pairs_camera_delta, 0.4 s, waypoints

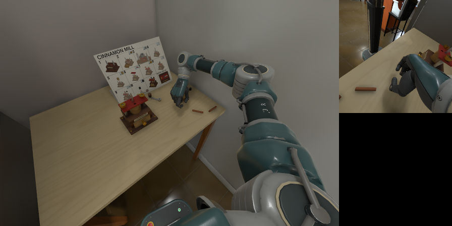R 77 -42 665, 22 75 63, -59 62 -52, 11, tips 17 29 106, 18 65 107, 6 44 74, -10 40 66, -22 39 60. Base. Camera 553, 0 -64 -77

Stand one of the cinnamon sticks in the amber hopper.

position x=+64 y=+14 z=+42 rotation rx=-1.0 ry=-9.7 rz=-17.0 grip=+1 thumb thumb_x=+0 thumb_y=+0 thumb_z=+0 index index_x=-1 index_y=+0 index_z=+0 middle middle_x=+0 middle_y=+0 middle_z=-1 ring ring_x=+0 ring_y=+0 ring_z=-1 little little_x=+0 little_y=+0 little_z=+0 | base forward=+0 left=+0 turn_left=+0.0
